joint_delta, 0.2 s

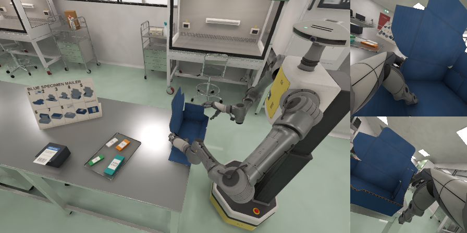R joints 7 32 -69 121 -59 -79 90, 458 -102 94, 64 1 -77, 76 -13 63, 99, tips 9 -6 134, 24 109 136, 6 108 135, -12 109 132. L joints 35 55 -69 104 131 16 -10, 595 118 32, 15 -85 -50, -98 -5 -20, 89, tips 10 0 134, 25 -105 136, 6 -104 135, -12 -99 131. Torso joints 783. Base. Camera 427 873 894, 20 -72 -66, -96 -29 3

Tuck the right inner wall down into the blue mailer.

R498418508465482410470499t500500500i501498500m500500500r500499500 L487492511496480501499501t499502500i500501500m500501500r500499500
